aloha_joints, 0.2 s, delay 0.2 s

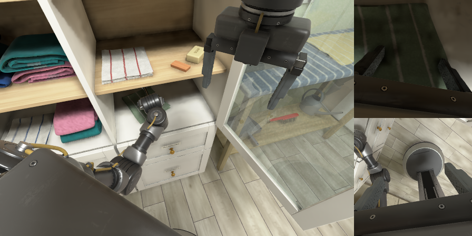R joints 154 -7 -116 98 -39 57 -152, 382 55 443, 0 0 -100, 0 -100 0, 110. L joints 21 6 0 87 50 -59 -13, 624 470 18, 56 49 -67, 66 -75 0, 100. Torso joints 632. Camera 118 37 643, 58 31 -76, 48 -88 0
[0.362, 0.113, 0.002, 1.517, 0.870, -1.029, -0.222, 0.91, 2.690, -0.130, -2.029, 1.711, -0.681, 1.001, -2.655, 1.00, 0.632]

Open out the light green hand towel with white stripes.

[0.464, 0.035, -0.151, 1.380, 1.208, -0.944, -0.285, 0.91, 2.690, -0.132, -2.030, 1.708, -0.681, 1.003, -2.656, 1.00, 0.632]
